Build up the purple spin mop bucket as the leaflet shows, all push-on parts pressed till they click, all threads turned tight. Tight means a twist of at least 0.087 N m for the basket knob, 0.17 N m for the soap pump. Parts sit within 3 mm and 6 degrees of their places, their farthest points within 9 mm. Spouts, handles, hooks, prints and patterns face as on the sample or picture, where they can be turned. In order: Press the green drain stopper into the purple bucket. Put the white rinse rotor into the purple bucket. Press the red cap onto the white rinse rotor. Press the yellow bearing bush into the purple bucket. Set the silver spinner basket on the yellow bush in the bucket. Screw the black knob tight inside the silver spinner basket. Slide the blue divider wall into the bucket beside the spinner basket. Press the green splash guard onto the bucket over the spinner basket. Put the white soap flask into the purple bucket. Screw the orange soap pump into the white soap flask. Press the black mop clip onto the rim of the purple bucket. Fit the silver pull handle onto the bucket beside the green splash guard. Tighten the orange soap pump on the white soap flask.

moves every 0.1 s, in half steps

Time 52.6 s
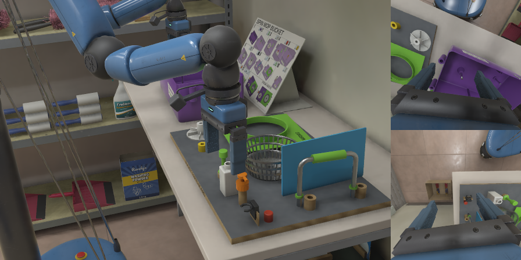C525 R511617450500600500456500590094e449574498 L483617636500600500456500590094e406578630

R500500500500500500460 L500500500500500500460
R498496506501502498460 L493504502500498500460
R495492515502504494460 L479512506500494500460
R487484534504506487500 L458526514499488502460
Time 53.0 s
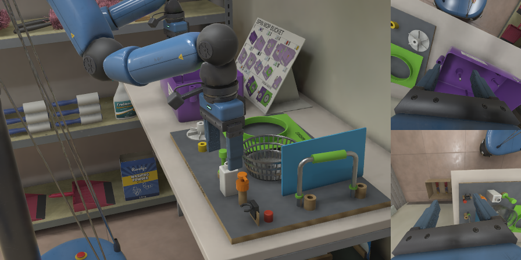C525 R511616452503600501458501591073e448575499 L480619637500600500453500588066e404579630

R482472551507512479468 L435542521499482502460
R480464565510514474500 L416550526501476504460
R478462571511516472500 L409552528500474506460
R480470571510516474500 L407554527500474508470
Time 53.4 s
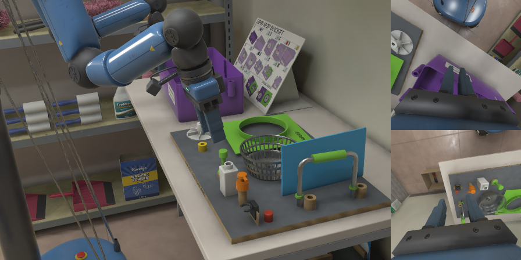C525 R506608466524597506469502595048e437582508 L462630643496600499438498578008e389585630

R482478570510514474500 L407554527498474512500
R488488557511510478500 L407552527498472514500
R495494536507506485500 L406552525498472514500
R497498518504504493500 L407552523499472516500
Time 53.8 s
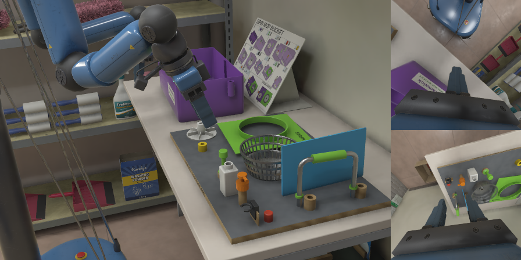C525 R504606477538592509476501597048e426587516 L441642648486599495423492564000e374588629

L406550525498472518500
L404550524497470518500
L405550522495470517500
L407550523493470515500
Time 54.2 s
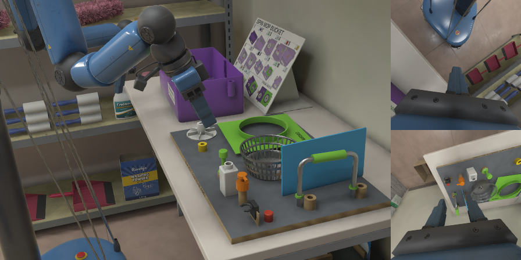C525 R504606477538592510476500597048e425587517 L420654654475596487412483545000e364589627

L407550523493468515500
L407552521494468513500
L412552520493468510500
L413554523492466506500
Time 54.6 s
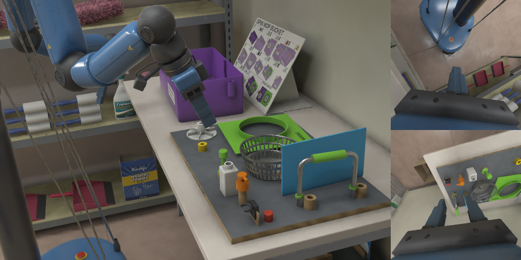C525 R504606477538592510476500597048e425587517 L399665659472593474405478523000e359589623

L413556523493466502500
L417558524496466499500
L420558527500466494500
L420558529503466490500
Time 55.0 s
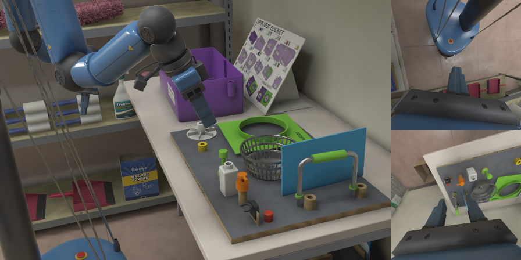C525 R504606477538592510476500597048e425587517 L381678664484592465402481497000e359589620

L419560531510468488500
L418558533516470488500
L416556532520472490500
L413554529526474491500
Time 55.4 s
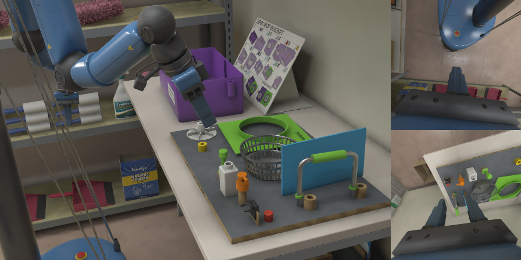C525 R504606477538592510476500597048e425587517 L363691670500596473404493472000e362589620

L408552526528476496500
L405550521529478501500
L407544515530482505500
L422534509525486508500
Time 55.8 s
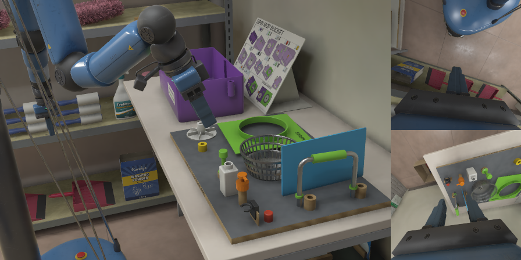C525 R504606477538592510476500597048e425587517 L343702673503600494410500456000e364589622

L446522506517490507500
L469512505508496507500
hold
hold
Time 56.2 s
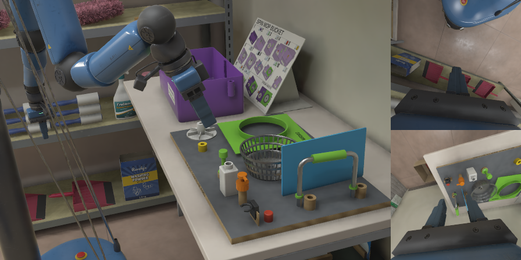C525 R504606477538592510476500597048e425587517 L337704673500600500412500453000e364589624

hold
hold
B503504501
B510513502
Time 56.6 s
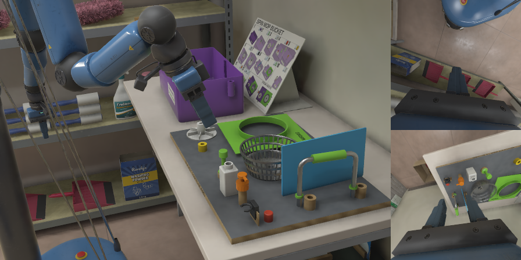C525 R504606478538592510476499597048e426587517 L337704674500600500412500453000e364589624

R501498504 B519525504
L500504506500500500500 B526535506
B531543507
B534545507
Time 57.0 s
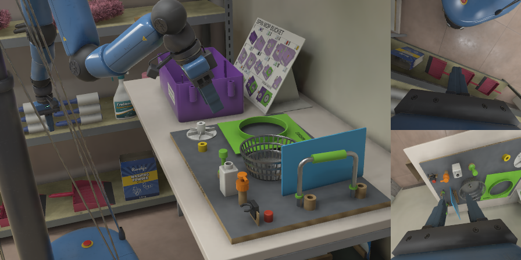C525 R509606501538592511474499597048e430587536 L339704694500600500412500452000e366589641

B533544507
B528537507
B520528505
B512516503
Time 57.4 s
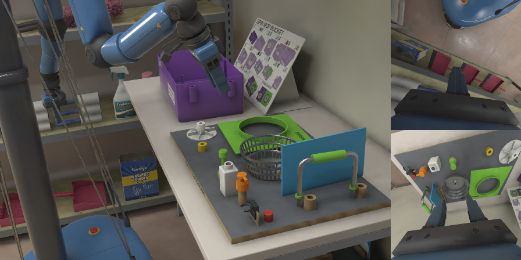C525 R514605525537592510472500596048e434587558 L341705713500600499413499450000e369589662

hold
hold
hold
hold
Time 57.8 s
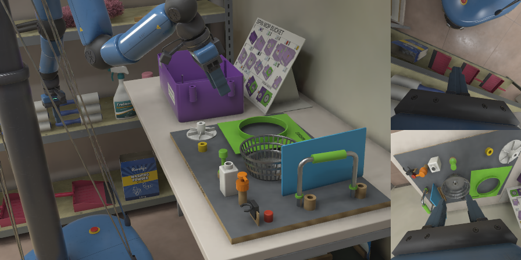C525 R514606522537592511472499596048e434587559 L340704712500600500413500450000e369589664

hold
hold
R501500504 L501504503 B500500500
R500508500e500508500 L500508500e500508500
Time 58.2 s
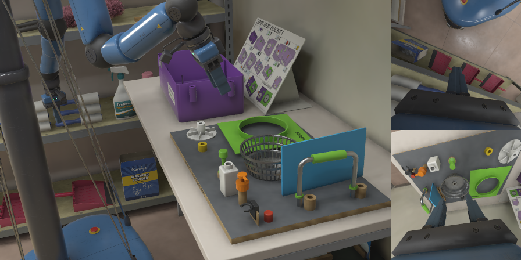C525 R514606524537592511472500596048e435587559 L341705713500600500413500450000e369589664

R498520495e500520500 L499518497e500520500
R499532496e500534500 L499530496e501534498
R501542498e500540500 L501540498e500540500
R501550503e497542503 L501552503e495542507
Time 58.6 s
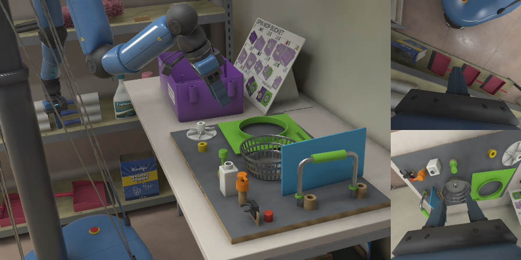C525 R514614523537592511472499596048e434593559 L340713712500600500413500450000e369596664

R501548504e497542503 L499550504e495542509
R499542502e499542502 L499542502e499540502
R499538497e500540500 L500538500e501540498
R499540497e500540500 L501538498e500540500
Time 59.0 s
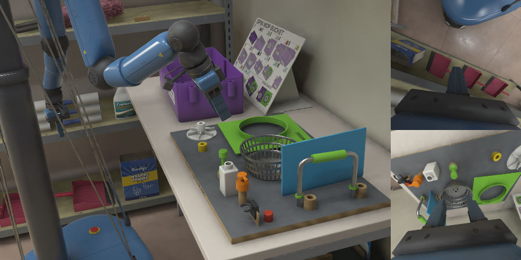C525 R514624523537592511472500596048e434603560 L340723712500600500413500450000e368605665

R501540498e500540500 L501540498e500540500
R502540501e500540500 L500540500e500540500
R502538501e500540500 L499540502e500540500
R499538502e500540500 L499538502e500540500
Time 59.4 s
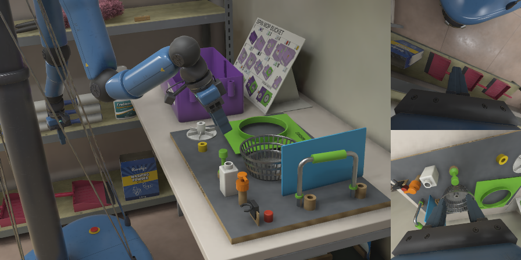C525 R514633523537592511472500596048e434612560 L340732712500600500413500450000e368614665

R498536499e500540500 L500536500e501540498
R498536499e500540500 L501536498e501540498
R501538498e500540500 L501538498e501540498
R500540500e500540500 L500540500e500540500
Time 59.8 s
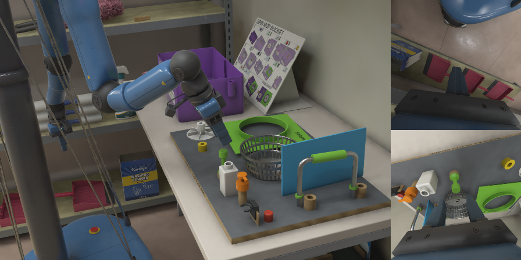C525 R514642523537592511472500596048e434620560 L341740712500600500413500450000e368622665

R500534500e503540499 L500536500e501540496
R500524500e505536498 L500524500e506538489
R500510500e503520497 L500512500e505522491
hold
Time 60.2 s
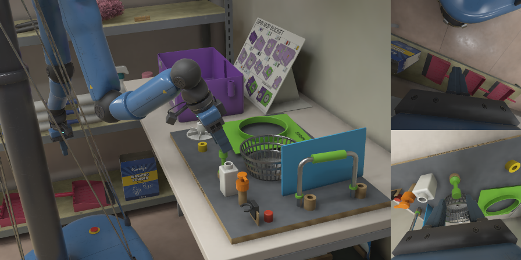C525 R514646523538592511472500596048e435628559 L341745712500600500413500450000e369630663

hold
hold
hold
R502504505
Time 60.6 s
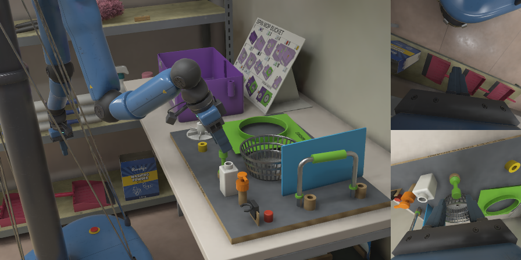C525 R514646523537592511472500596048e434628559 L340745712500600500413500450000e369630663

R503504510
hold
hold
R500500500
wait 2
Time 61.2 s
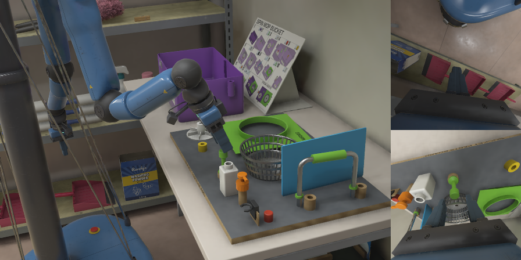C525 R515647524537592511472500596048e434628560 L340745712500600500413500450000e369630663

R500508500
R500518500
R501528498
R501532498500500500484
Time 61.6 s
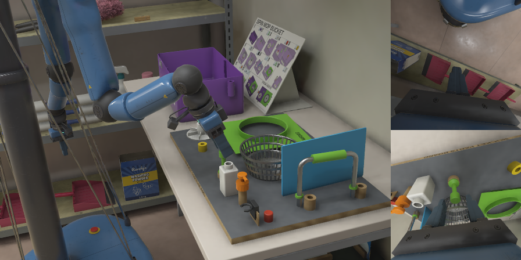C525 R515651524537592511472500596048e433628560 L340745712500600500413500450000e369630663

R500528500
R500520500
R500510500
hold
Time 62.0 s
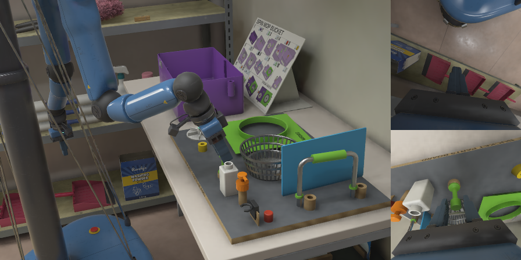C525 R515655524537592511472500596032e432628561 L340745712500600500413500450000e369630663

hold
R500500500500500500468
hold
hold
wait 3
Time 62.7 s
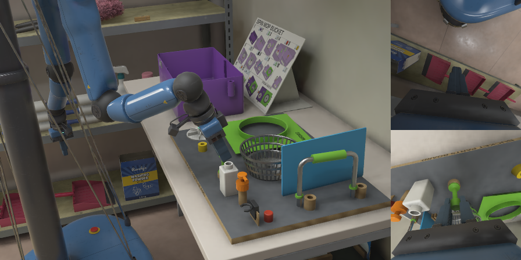C525 R515655524537592511472500596022e432628561 L340745712500600500413500450000e369630663

R500476500
R501454504
R503456529498500499500
R503468556499500497500
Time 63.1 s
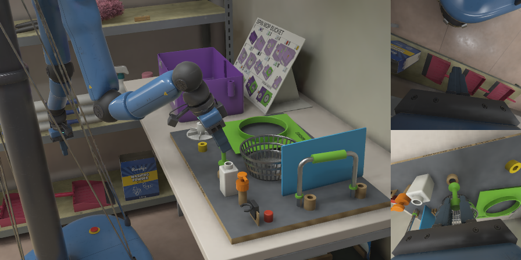C525 R515648527538592510473500596022e433628561 L341745712500600500413500450000e369630663

R505474582499500496500
R505476598500500494500
R505476604500500494500
R505476604500502494500
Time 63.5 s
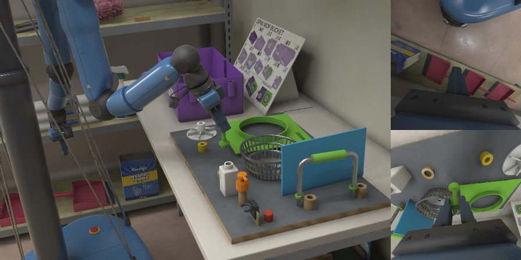C525 R516642547541591509473502596022e428629567 L340745712500600500413500450000e369630663

R506472602502502494500
R506470602503500492500
R507466600503500492500
R505464599505500493500
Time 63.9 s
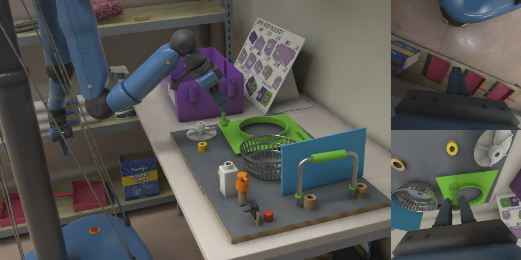C525 R517636570546588509474503597022e425629570 L340745712500600500413500450000e369630663

R504464601504498495500
R504462601504498495500
R505462599506500496500
R502464601505500498500
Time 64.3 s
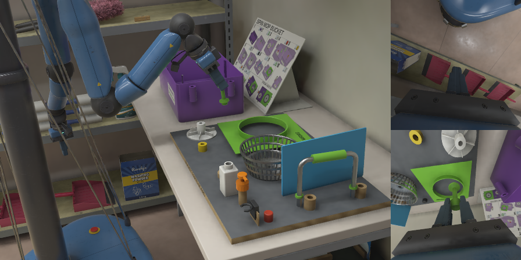C525 R518627592549586512475501597022e430629573 L340745712500600500413500450000e369630663

R502466603505498498500
R500466602507498498500
R498470601
R497474603504500499500
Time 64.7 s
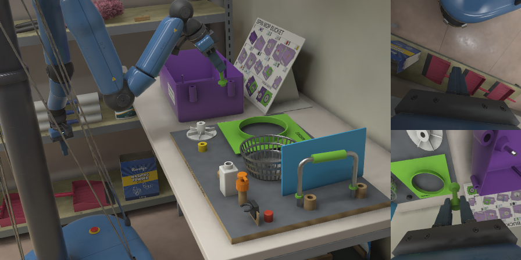C525 R518620615550585515474498597022e438627581 L341745712500600500413500450000e369630663

R496480607506500500500
R494488606506498502500
R490494605504498501500
R490500605504500501500
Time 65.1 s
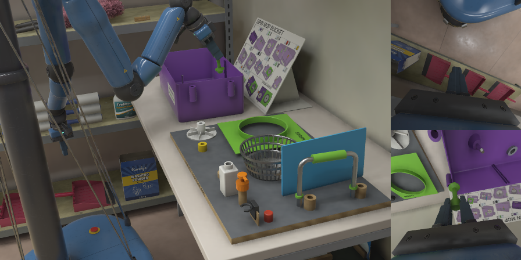C525 R517617639550585518474495596022e444624592 L341745712500600500413500450000e369630663

R488506606503500503500
R488510604503498503500
R488514604502498505500
R489518602501500504500
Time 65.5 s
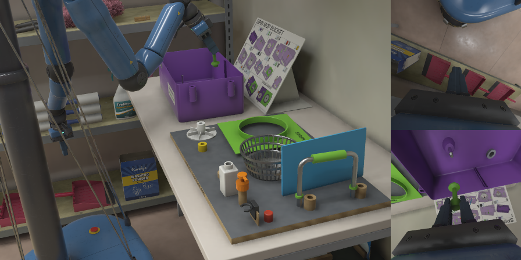C525 R514620662547586519474493596022e446619603 L340745712500600500413500450000e369630663

R487520602499500504500
R487524602499500504500
R488532598498500506500
R489538596497500508500
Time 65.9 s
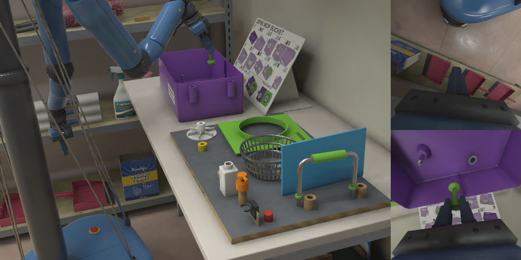C525 R511625685544588517475494597022e447612616 L340745712500600500413500450000e369630663

R491548590495502507500
R490560581494502506500
R492572565494502506500
R495576545494500506500
